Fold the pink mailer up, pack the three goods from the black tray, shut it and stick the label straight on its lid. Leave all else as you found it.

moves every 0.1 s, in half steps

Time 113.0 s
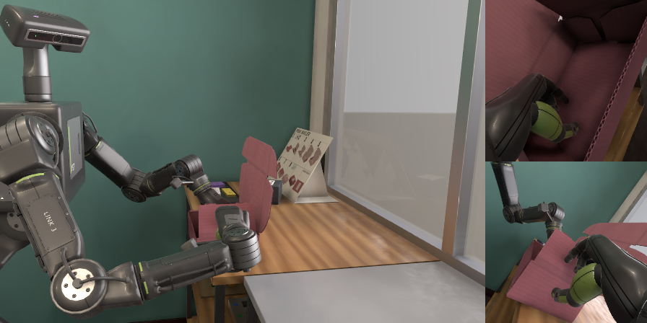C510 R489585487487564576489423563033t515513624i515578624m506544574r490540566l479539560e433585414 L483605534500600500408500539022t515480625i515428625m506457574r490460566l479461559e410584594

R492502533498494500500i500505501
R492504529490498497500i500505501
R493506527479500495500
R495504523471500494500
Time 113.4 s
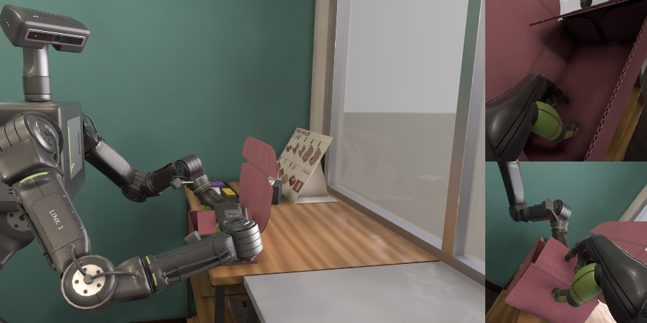C510 R487586494485570570485428568035t515513624i516582625m506544574r490540566l479539560e435584416 L482605534500600500408500539022t515479625i515428625m506457574r490460566l479461559e410584594

R494504519465500493500i499501500
R496502517462502491500
R496502517464502491500i499500500
R496504515464500491500 Lt501501500
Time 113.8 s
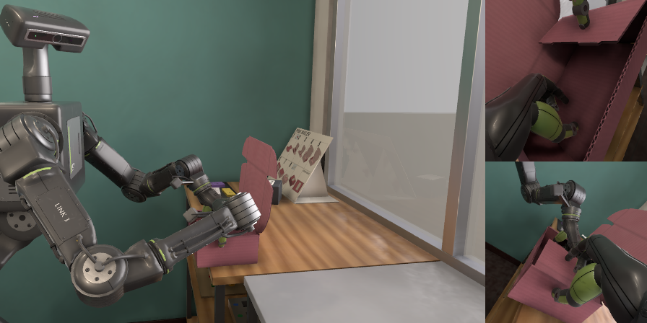C510 R486587496488585551482447583035t515513624i515583625m506544574r490540566l479539560e440579414 L482605534500600500408500539022t515479624i515428625m506457574r490460566l479461559e410584594

R496506515464500491500t501506500i501495500r500500499
R498508514464500491500t501508500i501493500m500500498r500500498l500500498
R498510512464500491500i501493500m500500497r500500497
R498510512464500491500t500508499m500500497r500500497l501500497 Li500499501
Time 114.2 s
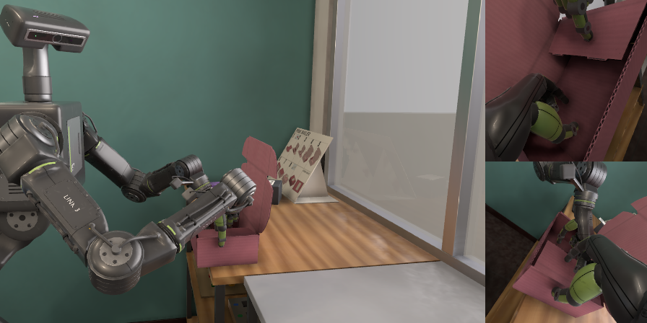C510 R486590498495597523479476595032t515514624i515579626m506544572r490540564l478539558e447573416 L482605534500600500408500539022t515480624i515428625m506457574r490460566l479461559e410584594

R496512513465500493500i500495499m500500497r500500497
R495516511465500493500m500500497r500500497l501501498
R497518510465500493500t500505500i500499500m500500497l500500498
R497520508464500491500t500503500i500502500m500500497r500501498l500501498 Li500498501
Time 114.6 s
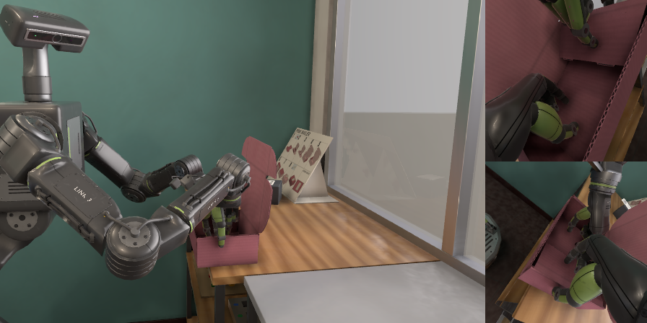C510 R486593498501600496479504598030t515515624i515575625m506544569r490540561l479540555e453568421 L482605534501600500408501539022t515480624i515428625m506457574r490460566l479461559e409584594

R497520508464500491500t500502500m500500499
R497520506465498493500i500503500m500500501r499501501l500500501 Li499497500
R499520506465498493500t500502500m500500502
R499514504475500495500i500502500m500500503r500500502l500499502
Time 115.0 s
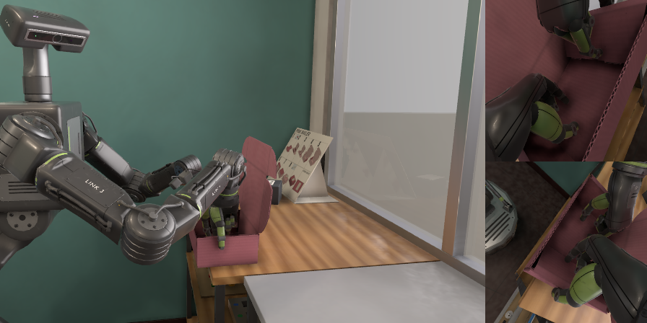C510 R486596498506596473479528594033t515513624i515579625m506544568r490541561l479540555e458564429 L482605534501600500408501539022t515479624i515428626m506457574r490460566l479461559e409584594

R498506502490500497500t500502500r500500502 Lt501501501
Rm500500502r500500502l501500502
Rt500504500i500499501
Rt500506500i500497501
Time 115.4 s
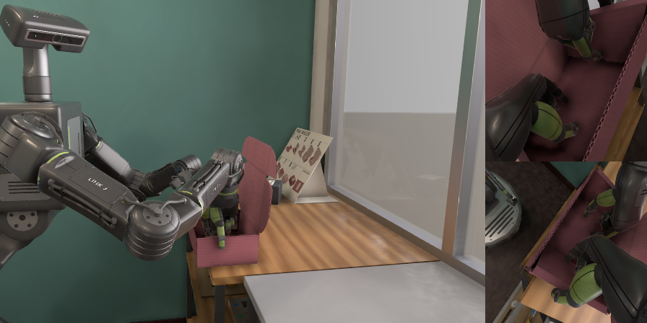C510 R486597498508593465480536591035t515512624i515580625m506544571r490541563l479540557e459564430 L482605534501600500408501539022t515479624i515427625m506457574r490460566l479461559e409584594

R500502498t501512499i501491499m500500499r500500499l500500499
R501502494498500502500t501512499i501491499
R501502490t501514499i501489499l500500498 Lt500502501
R500500488t500513499i501489499m500500499r500500499
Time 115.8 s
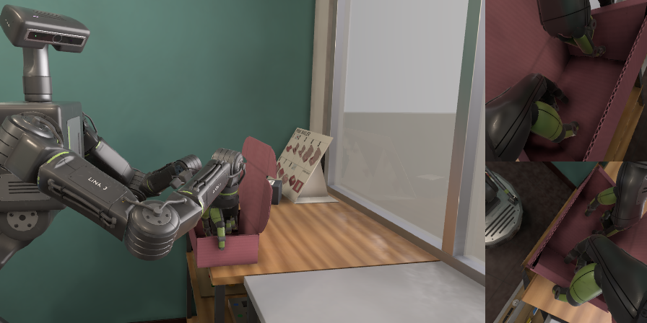C510 R487597497508593464480537591026t515519624i515575625m506544570r490541562l479540556e459564430 L482605534501600500408501539022t515479624i515427625m506457574r490460566l479461559e410584594

R500500488500500500500t500513498i501488498
R502500488498500500500t501514497i501487497m500500499r500501499
R501500492t501513498i501486497m500500499
R499500496t501513498i501486497
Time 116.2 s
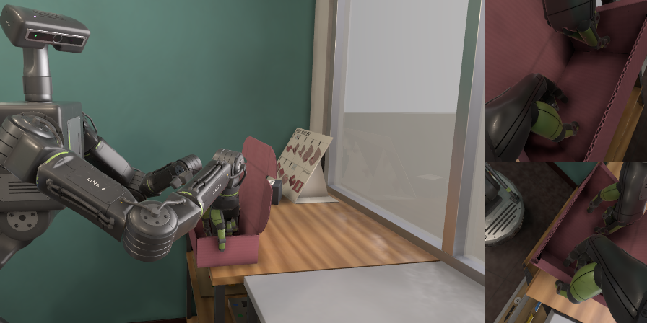C510 R487597495508593463480538591013t515527623i516567624m506544569r490541561l479540556e458563428 L482605534500600500408500539023t515479625i515426626m506457574r490460566l479461559e410584594

Rt502513497i502486497m500500499r500500499l500501499 Lt500502500
Rt502516496i502484496
Rt502517496i502482495r500500499 Li500500499
Rt502518495i502482494m500500499 Li501500500
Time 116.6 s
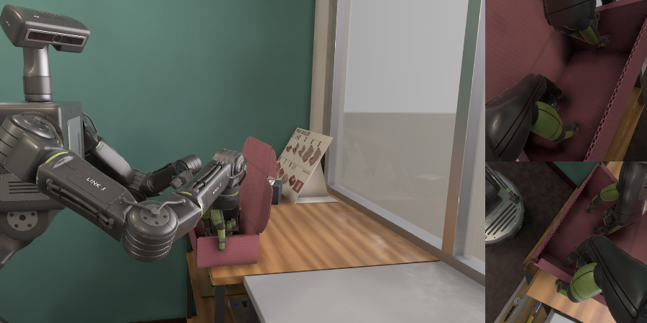C510 R487597494508593464480537591011t515528623i516566624m506544568r490541561l478540555e458563428 L483605534500600500408501539023t515480624i515426625m506457574r490460566l479461559e410584594

Rt502520494i503481494r500500499l501500499
R498500502498500498500t502521494i503483494 Li500501500
R499502504496500499500t502520493i502486495m500501499
R497502504494498499500t503522492i502487495r500501499
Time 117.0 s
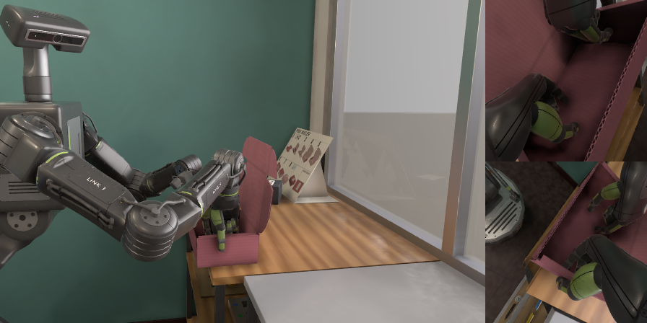C510 R487597494508592462481539590002t515533623i517557622m506544567r490541560l479540554e458563428 L483605534500600500408500539023t515480624i515426625m506457574r490460566l479461559e410584594

Rt503524491i503485494l500500499
Rt503525491i503484494
Rt504526490i503483493m500500499 Li500501501
Rt503526489i502481492r500500499
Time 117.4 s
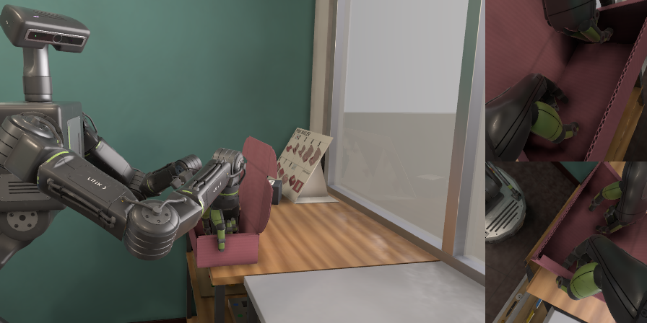C510 R487597494509592461480540589002t516534623i518557623m506544566r490542559l479540553e459563429 L483605534500600500408500539023t515480624i515427625m506457574r490460566l479461559e410584594

R497502504t503527489i502480491l500501499
R497502504498500500500t502528488i500479490
R494502503t501530487i498478489m500500499
Rt502531486r499501499 Lt500500501
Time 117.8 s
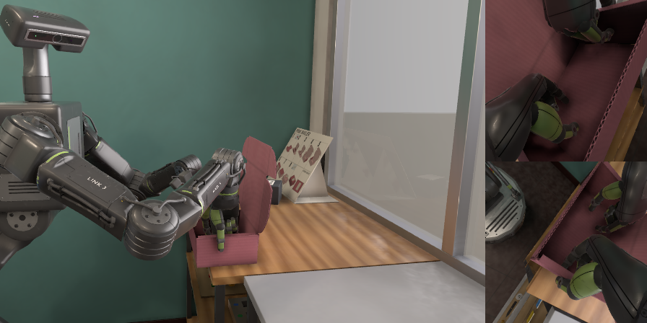C510 R487597494509592461481540590002t516534623i518556623m506544565r490542558l478541552e459563429 L483605534501600500408501539023t515480624i515427626m506457574r490460566l479461559e409584594

R498502502504500501500t504530486
R500498500517500504500t504527489i502482492m500501499r500501498l500500499
R500496498525498507500t504523491i502486494 Li500500499
R501496496531498508500t504521492i502488495m500501499
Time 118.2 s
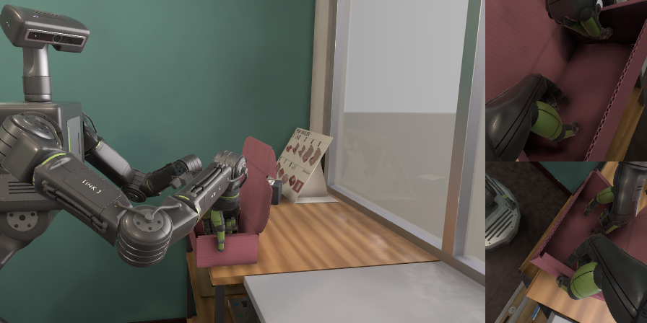C510 R487596494506596474479526594002t515534623i516557623m506545563r490543556l478541551e456565425 L482605534501600500408501539022t515480625i515427625m506457574r490460566l479461559e410584594

R501496496531500508500t504518493i502488495m500500499 Lt500500499
R501496496529500506500t504517494i502489496
R502500498525500505500t504516494i502490496
R500506500517500504500t503516495
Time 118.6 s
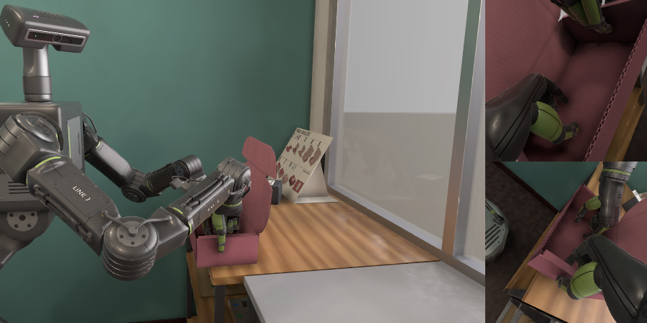C510 R487596493502600494478507597002t516534623i517557623m506546562r490543556l478541551e452568418 L482605534501600500408501539023t515480624i515427625m506457574r490460566l479461559e409584594

R500512500510500503500t503515495i501491497
R500518500506500503500i501492497 Li500500501
R500520500504502503500 Lt501500501
R500520500i501493497
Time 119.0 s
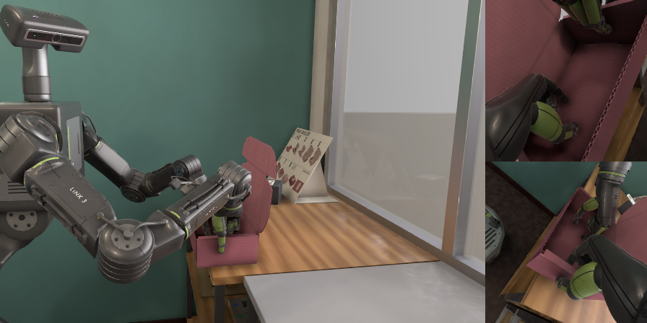C510 R487597493502600498479503598003t517533623i517556623m506547562r490543556l478541551e450569417 L482605534501600500408501539022t515479624i515427626m506457574r490460566l479461559e409584594

hold
Ri501494498
hold
Rt502516495i500495498
